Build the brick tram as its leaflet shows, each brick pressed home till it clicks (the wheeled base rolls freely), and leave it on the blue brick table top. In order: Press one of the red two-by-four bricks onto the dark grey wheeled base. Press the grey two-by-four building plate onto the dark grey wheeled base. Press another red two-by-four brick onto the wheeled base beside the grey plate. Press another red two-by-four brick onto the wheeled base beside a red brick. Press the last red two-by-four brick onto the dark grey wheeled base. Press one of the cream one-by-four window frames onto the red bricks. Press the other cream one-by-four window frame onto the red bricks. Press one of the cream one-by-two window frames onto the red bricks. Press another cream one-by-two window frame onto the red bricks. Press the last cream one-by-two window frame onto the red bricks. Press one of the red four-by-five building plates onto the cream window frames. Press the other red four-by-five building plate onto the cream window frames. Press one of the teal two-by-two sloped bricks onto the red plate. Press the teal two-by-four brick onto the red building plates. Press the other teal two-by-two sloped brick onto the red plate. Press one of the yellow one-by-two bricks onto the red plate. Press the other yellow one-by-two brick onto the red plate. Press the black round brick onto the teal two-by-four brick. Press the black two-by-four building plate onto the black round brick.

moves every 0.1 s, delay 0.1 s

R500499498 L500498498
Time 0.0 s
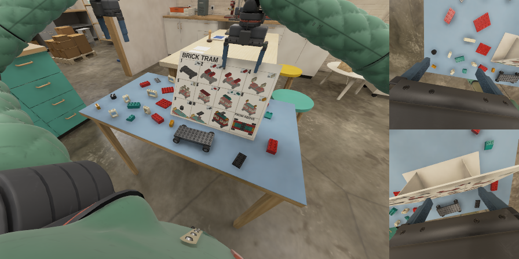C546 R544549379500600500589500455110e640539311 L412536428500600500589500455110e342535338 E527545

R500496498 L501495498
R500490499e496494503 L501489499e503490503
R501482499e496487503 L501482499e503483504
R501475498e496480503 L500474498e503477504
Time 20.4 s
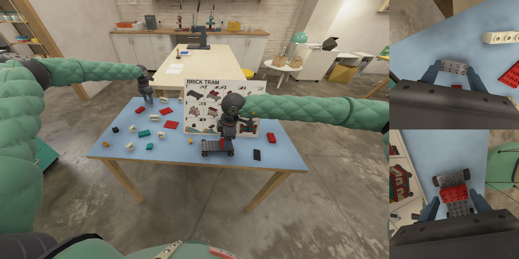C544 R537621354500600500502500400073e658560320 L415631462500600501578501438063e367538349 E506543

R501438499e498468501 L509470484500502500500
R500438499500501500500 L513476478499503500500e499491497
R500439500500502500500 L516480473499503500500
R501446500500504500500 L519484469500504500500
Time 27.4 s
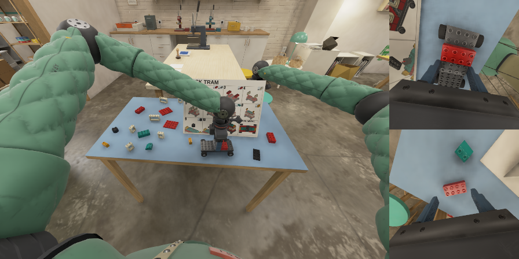C544 R596622447500600500429500429078e646557330 L529626355500600500501500400063e414520366 E506543

L498512499e505509503
L498510499e503510503
hold
hold
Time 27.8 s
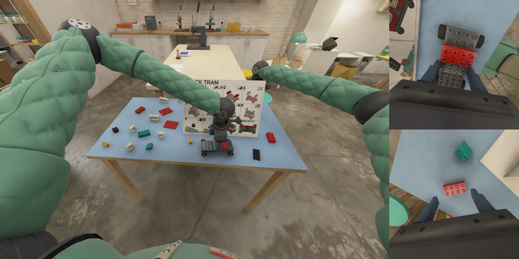C544 R596622447500600500429501429078e646558331 L529628355500600501501501400063e415520366 E506543

hold
R499505499 L498505499
R499513498 L498500499
R498522498500499500500 L498499499
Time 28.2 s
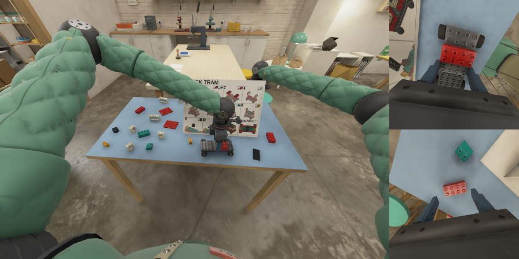C544 R596623447500600500429500429078e646558331 L529627355500600500501500400063e415520366 E506543

R498524498
R498519498
R499512498
R499504499
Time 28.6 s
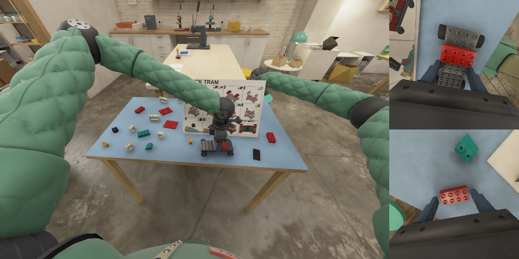C544 R596633446500600500430500429078e646563330 L529627354500600500501500400063e414520365 E506543

hold
hold
R499498499500500500475 L499499499500500500510
hold
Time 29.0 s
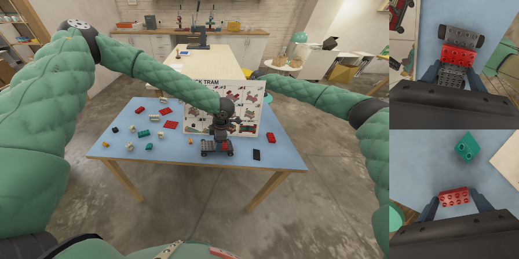C544 R596635446500600500430500429078e646563330 L528627354500600500501500400063e414520366 E506543

hold
hold
hold
hold
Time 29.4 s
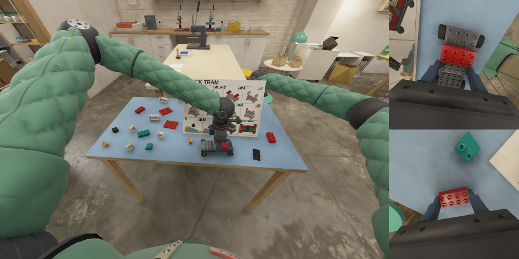C544 R596635446500600500430500429063e646563330 L528627354500600500501500400071e414520366 E506543

hold
hold
R499489499 L499492499
R499478499 L497485500500500500505
R499460499 L489482502
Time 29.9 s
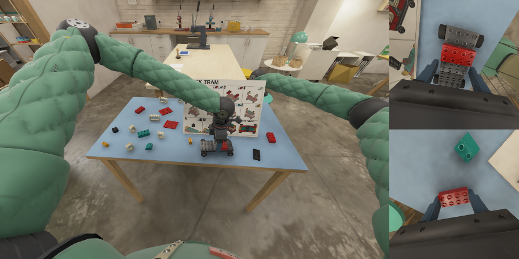C544 R596632446500600500430500429063e646563330 L528626354500600500501500400073e414520365 E506543

R499446498 L477484505500501500500e477495493
R499437499 L462488509500502500500e462497489
R499434499 L449491513500503500500e448502485
R499434499500498500500 L441495515500504500500e442506481
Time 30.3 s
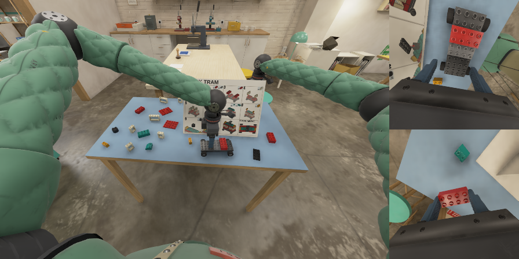C544 R596610446500600500430500429063e647554329 L517620358500600500499500400078e403516362 E506543

R499435499500496500500 L440498517500505500500e443509479
R499439498499495500500 L441499517500506500500e444509476
R497442496499495500500 L441499518500506500500e447510474
R494452493500495500500 L445499519500506500500e452511474
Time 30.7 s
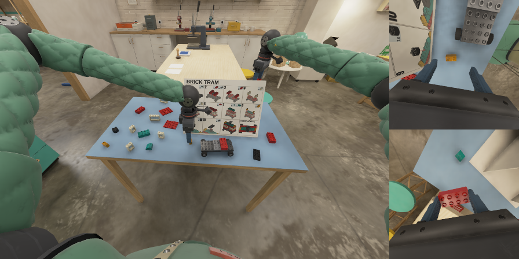C544 R596584446500600500434500425063e647542329 L492620365501600500492500400078e378518352 E506543

R492458490500495500500 L446499523500506501500e458511475
R489466486500496500500 L448499526501506501500e463511476
R487470483500496500500 L451499529501506500500e468511478
R484475478500495500500 L451499533500507500500e474512481
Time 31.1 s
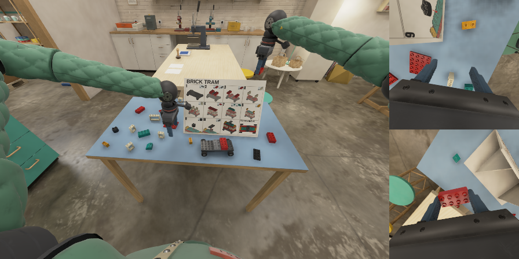C544 R593568442500600500439500421063e647535329 L470619375501600501483501401078e359521339 E506543

R481480475500495500500 L454499535500507501500e479512485
R477486471500495500500 L457499538500507501500e486511490
R473489467499494500500 L457499542501507500500e488509491
R469494461499492500500 L458498543501506500500e493508495
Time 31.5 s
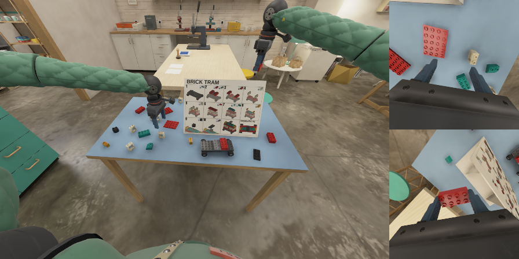C544 R584561431500600501445501416063e650531326 L451620391501600500473500404078e347525330 E506543

R464496454499491501500e505500496 L458498543500506501500e497508499
R461498450500491501500 L458498544500506501500e500507502
R460498450500490501500 L459499543501506500500e502507504
R459499449499490501500 L458499544501506500500e503509506
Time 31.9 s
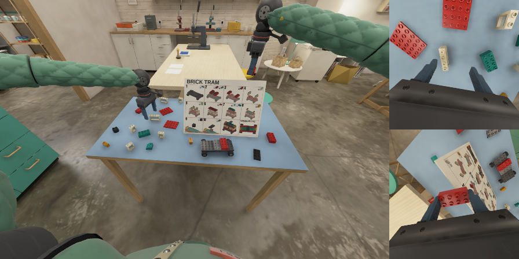C544 R569560413500600501456501410063e654530322 L433620410501600500464500407078e344527327 E506543

R459499449499490500500 L459499544501506501500e507508510
R459499448499490500500 L460499543501505501500e509508512
R459499448499489501500 L463500539501504501500e511509514
R460499449499490501500 L469500533501503500500e512509515
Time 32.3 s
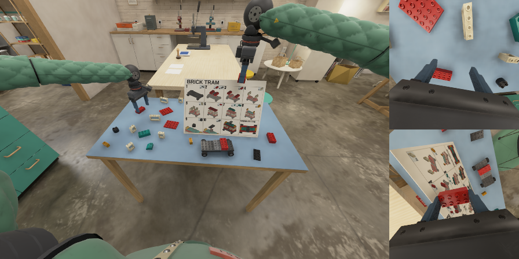C544 R552560391501600501470501404063e654529321 L415621428501600500457500410078e344530328 E506543

R461500450499491501500 L477501526501502500500e512507514
R464501454500491500500 L485502517
R467504457500492500500 L492503509
R471509464499494501500 L497501503
